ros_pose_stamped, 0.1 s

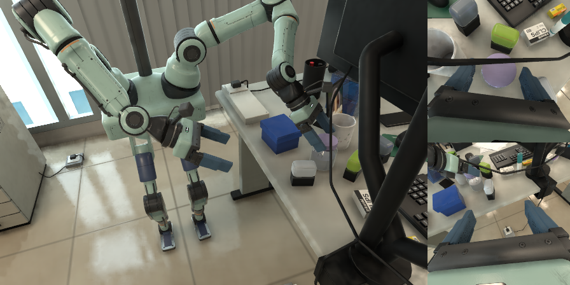R 424 140 179, 24 85 -47, 96 -27 0, 94. L 385 460 99, 51 44 -74, 65 -76 0, 84. Camera 914 0 619, -76 18 -63, 28 96 -7
right_pose: {position: {x: 0.4236, y: 0.1404, z: 0.1792}, orientation: {x: -0.684, y: -0.518, z: -0.411, w: 0.309}}
right_gripper: {position: 0.0940}
left_pose: {position: {x: 0.3851, y: 0.4605, z: 0.0986}, orientation: {x: -0.876, y: -0.322, z: -0.337, w: 0.126}}
left_gripper: {position: 0.0843}

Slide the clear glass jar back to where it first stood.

right_pose: {position: {x: 0.4235, y: 0.1402, z: 0.1794}, orientation: {x: -0.683, y: -0.518, z: -0.411, w: 0.309}}
left_pose: {position: {x: 0.3628, y: 0.4379, z: 0.1117}, orientation: {x: -0.881, y: -0.315, z: -0.333, w: 0.121}}
